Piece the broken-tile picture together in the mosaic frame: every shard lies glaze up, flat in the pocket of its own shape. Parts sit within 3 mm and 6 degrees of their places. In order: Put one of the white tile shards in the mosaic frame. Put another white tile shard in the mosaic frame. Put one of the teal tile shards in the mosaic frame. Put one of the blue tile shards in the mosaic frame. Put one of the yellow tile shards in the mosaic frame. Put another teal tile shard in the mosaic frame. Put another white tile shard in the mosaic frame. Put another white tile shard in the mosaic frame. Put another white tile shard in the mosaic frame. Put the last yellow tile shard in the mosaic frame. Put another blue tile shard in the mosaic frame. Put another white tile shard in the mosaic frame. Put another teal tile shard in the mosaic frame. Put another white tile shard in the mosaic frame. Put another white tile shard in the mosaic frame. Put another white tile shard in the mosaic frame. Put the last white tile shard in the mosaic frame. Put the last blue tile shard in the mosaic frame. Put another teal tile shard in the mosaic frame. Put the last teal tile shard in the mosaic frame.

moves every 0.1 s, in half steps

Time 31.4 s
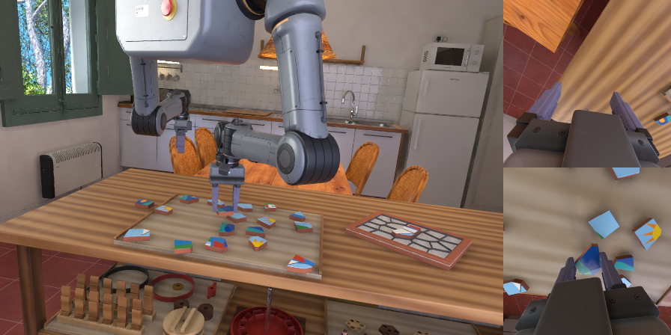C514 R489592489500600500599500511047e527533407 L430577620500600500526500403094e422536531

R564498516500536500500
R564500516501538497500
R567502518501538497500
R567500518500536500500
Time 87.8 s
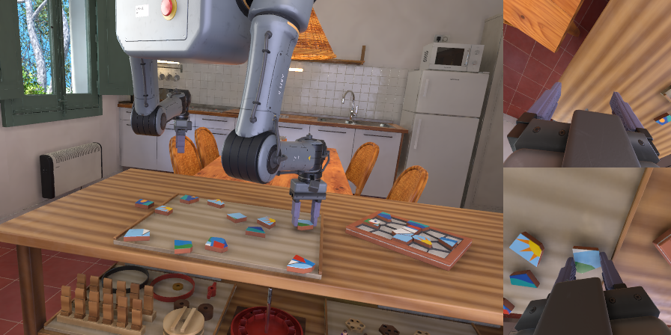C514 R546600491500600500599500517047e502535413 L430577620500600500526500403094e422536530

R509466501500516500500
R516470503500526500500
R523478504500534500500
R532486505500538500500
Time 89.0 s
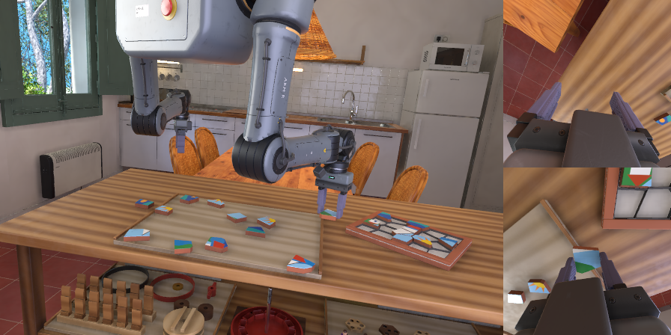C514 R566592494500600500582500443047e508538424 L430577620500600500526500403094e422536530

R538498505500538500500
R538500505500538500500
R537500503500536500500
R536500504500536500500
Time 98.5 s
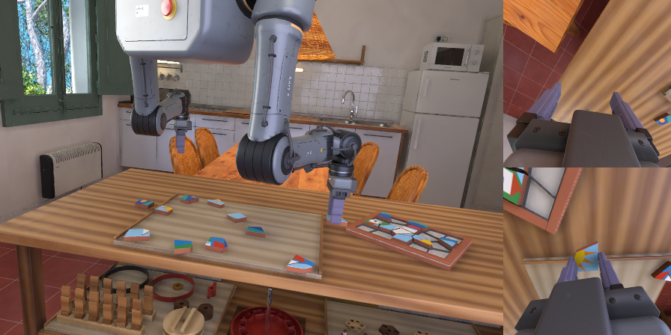C514 R568592482499600500497500400041e509537418 L430577620500600500526500403094e422536530

R592500472499464498500
R591500470499464498500
R591500470500464500500
R591500470500464500500
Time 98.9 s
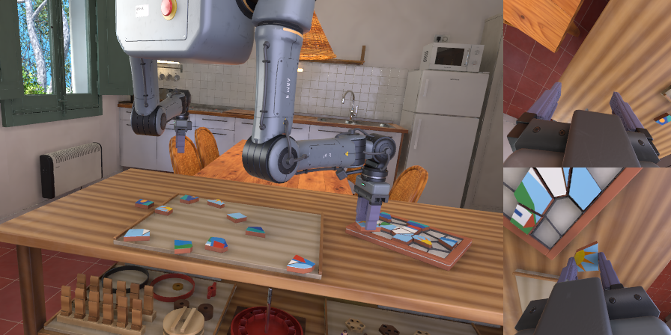C514 R588592476499600500524500403041e514538428 L430577620500600500526500403094e422536530

R592498472499464498500
R591498470499464498500
R593500469499464498500
R593504469500464500500
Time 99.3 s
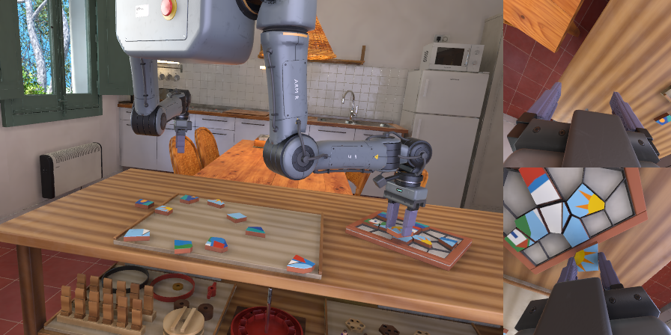C514 R609592469500600500550500414041e525537436 L430577620500600500526500403094e422536530

R590506472500466500500
R580506474501466497500
R570508476501466497500
R549510483500470500500
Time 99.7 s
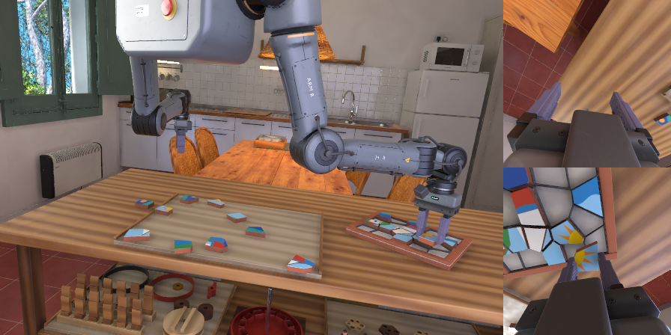C514 R627594464500600500571501430041e539534440 L430577620500600500526500403094e422536530

R533506490499478498500
R515504494499488498500
R504502499
hold
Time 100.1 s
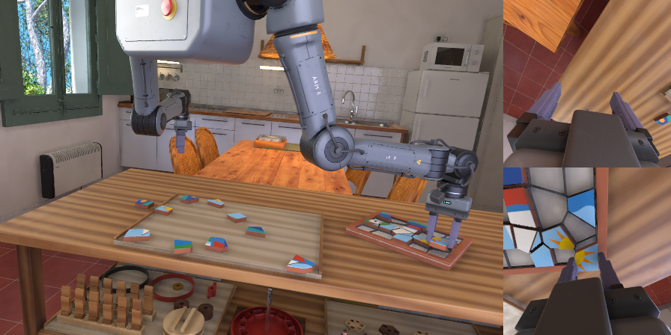C514 R631595462500600500579500438041e543532440 L430577620500600500526500403094e422536530

hold
R500510500
R500522500
R500524500
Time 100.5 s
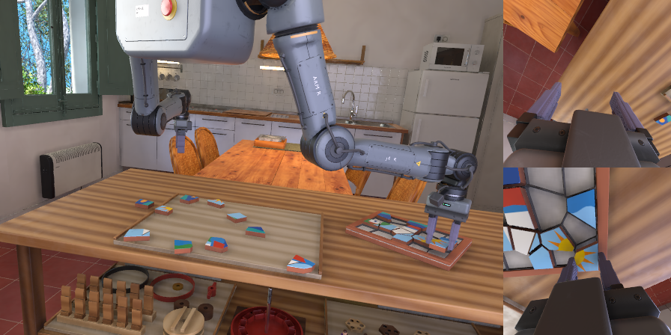C514 R631597462500600500579500438041e544532440 L430577620500600500526500403094e422536530

R501520502
R501514502
R500508500500500500510
R500502500500502500506
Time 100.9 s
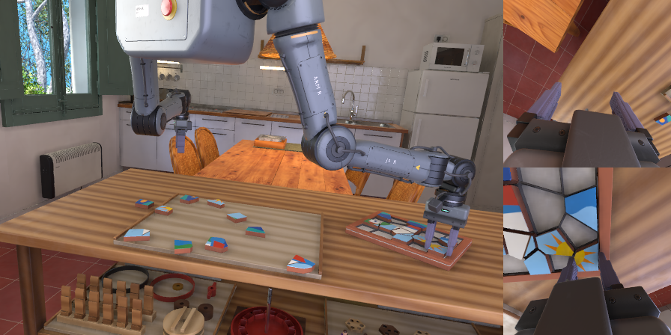C514 R631601462500600500579500438041e544532441 L430577620500600500526500403094e422536530

R500500500
R500500500500500500500
hold
hold
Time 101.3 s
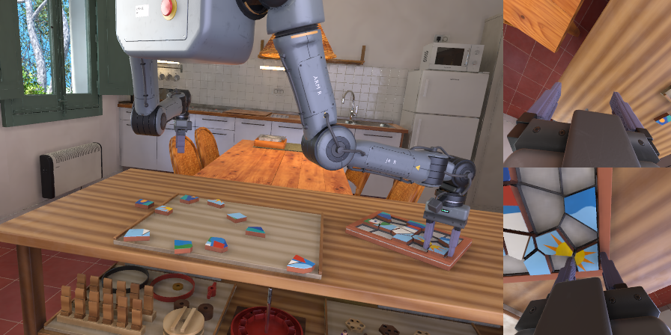C514 R631601462500600500578500438047e544532441 L430577620500600500526500403094e422536530

R500498500
R500488500
R498478501500500500521
R493472503500504500500
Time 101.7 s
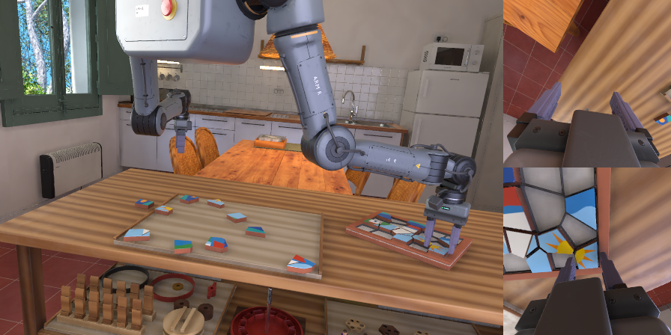C514 R631598462500600500578500438047e544532440 L430577620500600500526500403094e422536530

R484472504500508500500
R469476508500514500500
R455482511500518500500
R441488514501520502500
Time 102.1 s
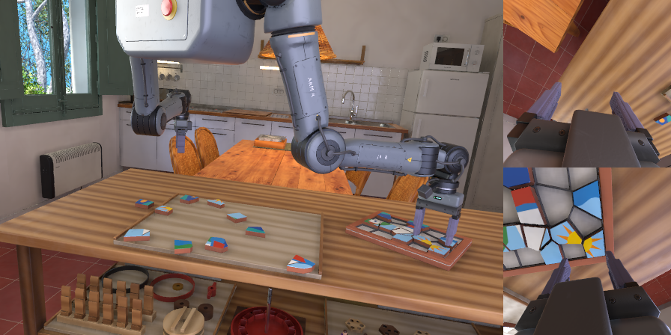C514 R625593464501600500572500430068e537535439 L430577620500600500526500403094e422536530

R433494515501520502500
R428498512500518500500
R425500511500518500500
R424502509500520500500
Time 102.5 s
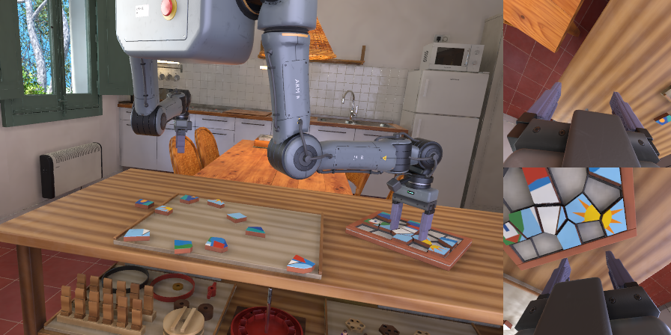C514 R609592467500600500561500420068e524537435 L430577620500600500526500403094e422536531

R424500509500520500500
R424500507499520503500
R421502506499520503500
R420500504500518500500
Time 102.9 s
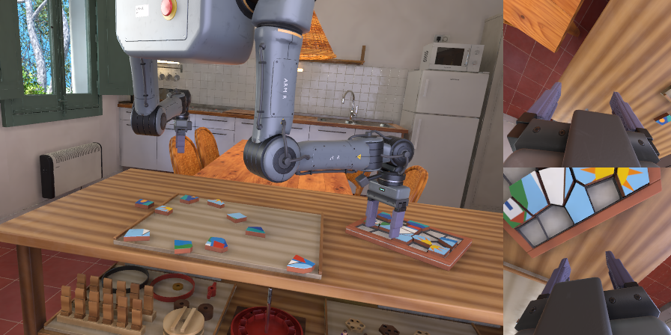C514 R594592468500600500549500413068e511538428 L430577620500600500526500403094e422536531

R417500501500518500500e449492455
R416502499500520500500e454490451
R418500499500520500500e456488450
R416500498501518502500e457484448
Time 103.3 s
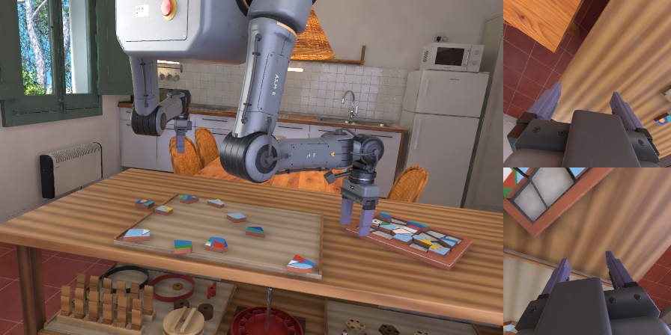C514 R573592469500600500533500406068e501536417 L430577620500600500526500403094e422536531

R413500496501518502500e461480446
R411500495500520500500
R410500493500520500500
R411502491500520500500
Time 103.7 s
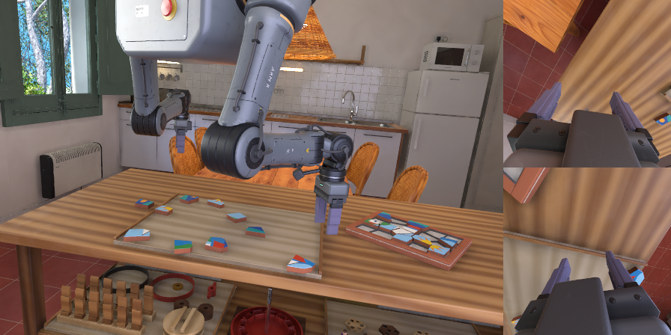C514 R554592467500600500519500402068e494530403 L430577620500600500526500403094e422536531

R409500492501520502500
R407500490501518502500
R406500489500518500500
R405500487500520500500
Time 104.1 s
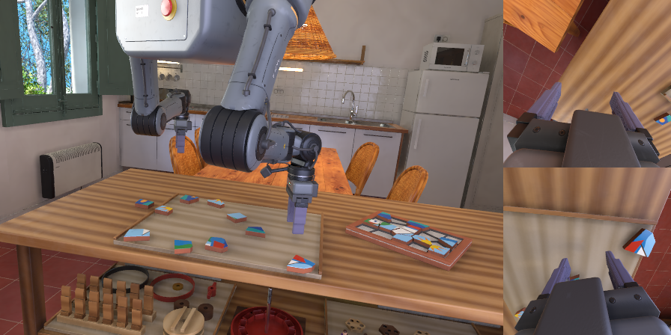C514 R533592465500600500504500400068e496523387 L430577620500600500526500403094e422536531

R405500487500520500500
R403500487501518502500
R405500487501518502500
R414502488501516502500
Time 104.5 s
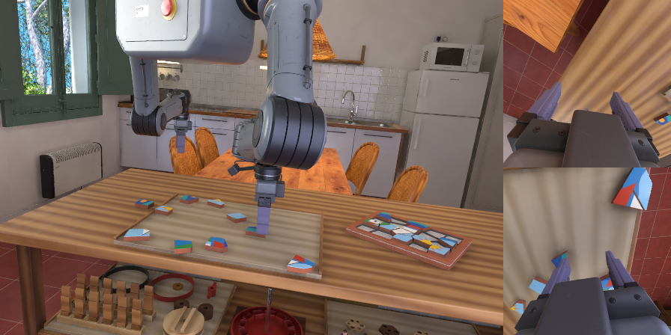C514 R511592462500600500490500401068e519519379 L430577619500600500526500403094e422536531

R429502486500514500500e616504531
R427502489501512502500e610506553
R430504486499514503500e593512572
R427506487499516503500e574520588
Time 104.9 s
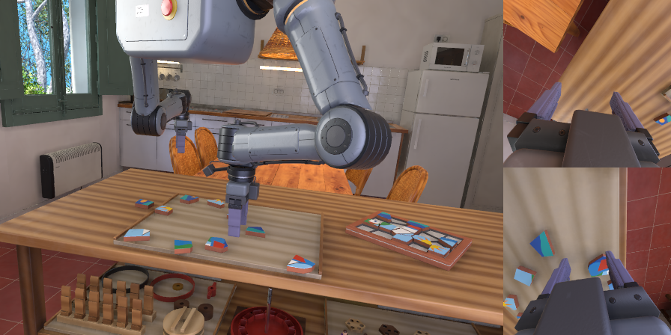C514 R496593458500600500479500402068e544521391 L430577620500600500526500403094e422536531

R437508487500516500500e547522580
R454506492500514500500e517520558
R471502496
R487500499
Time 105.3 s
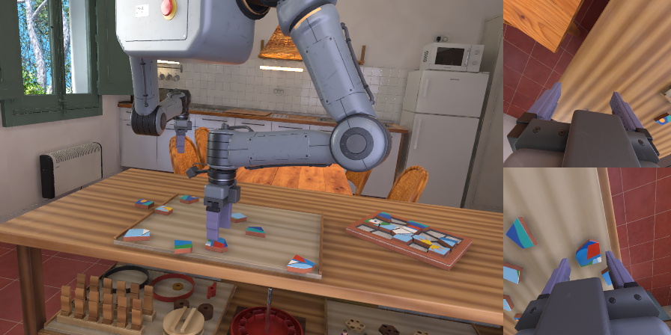C514 R486595455500600500469500405068e551525406 L430577620500600500526500403094e422536530

R497500503501500502500
hold
hold
hold
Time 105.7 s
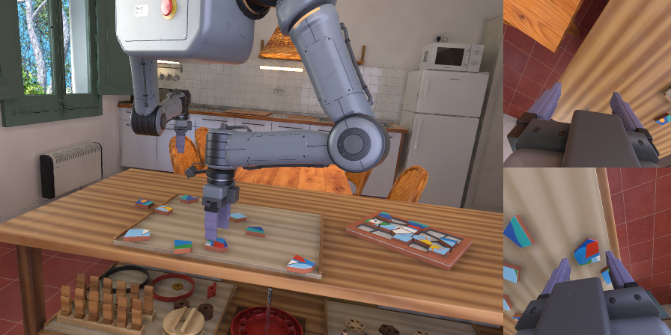C514 R485595455500600500469500405068e549525404 L430577619500600500526500403094e422536530

hold
hold
hold
hold
R501512502500502500500
